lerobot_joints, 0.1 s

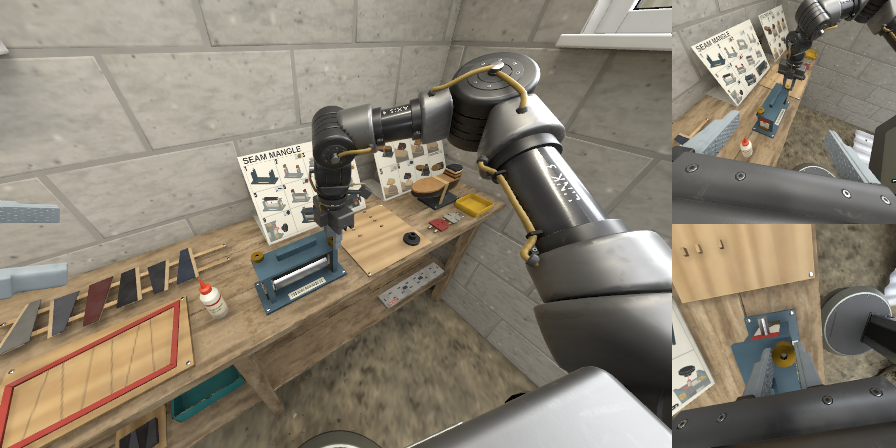R joints 114 16 -115 95 -70 22 60, 544 -142 958, 0 0 -100, -95 -31 0, 27. L joints 168 73 -126 142 -34 23 -56, 374 212 1217, 42 -75 -51, -88 -47 -3, 110. Torso joints 673. Base. Head -17 40. Camera 131 -24 1378, 73 -22 -65, -29 -96 0
{"right_j1.pos": 114.3, "right_j2.pos": 16.2, "right_j3.pos": -114.7, "right_j4.pos": 95.3, "right_j5.pos": -70.4, "right_j6.pos": 21.6, "right_j7.pos": 59.9, "right_grip.pos": 24, "left_j1.pos": 167.6, "left_j2.pos": 72.7, "left_j3.pos": -126.5, "left_j4.pos": 141.6, "left_j5.pos": -33.8, "left_j6.pos": 22.6, "left_j7.pos": -55.8, "left_grip.pos": 100, "t1.pos": 672.6, "forward.pos": 0.0, "left.pos": 0.0, "turn_left.pos": 0.0, "pan.pos": -17.0, "tilt.pos": 40.2}

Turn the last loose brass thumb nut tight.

{"right_j1.pos": 113.5, "right_j2.pos": 16.3, "right_j3.pos": -113.4, "right_j4.pos": 94.7, "right_j5.pos": -72.0, "right_j6.pos": 21.2, "right_j7.pos": 68.9, "right_grip.pos": 0, "left_j1.pos": 167.5, "left_j2.pos": 72.6, "left_j3.pos": -126.5, "left_j4.pos": 141.5, "left_j5.pos": -33.8, "left_j6.pos": 22.6, "left_j7.pos": -55.8, "left_grip.pos": 100, "t1.pos": 672.6, "forward.pos": 0.0, "left.pos": 0.0, "turn_left.pos": 0.0, "pan.pos": -17.1, "tilt.pos": 40.4}
